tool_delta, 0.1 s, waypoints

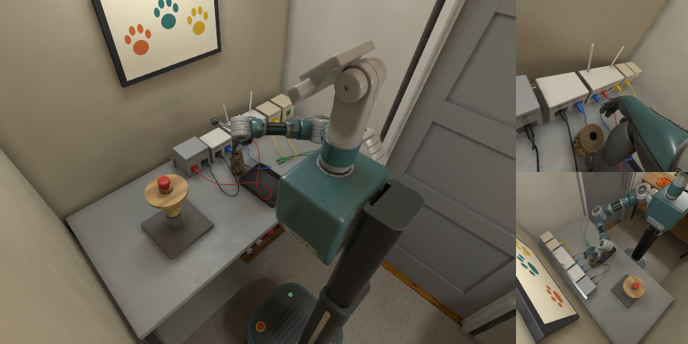R -70 818 916, -19 98 3, 27 2 96, 77, tips 15 0 124, 24 92 125, 6 93 125, -10 40 66, -21 39 60. Base. Camera 961, 2 73 69, 100 -2 0

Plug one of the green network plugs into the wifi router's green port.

R501501496499501500498t500503500i500497500m500498500r500500500l500501500 B500500500
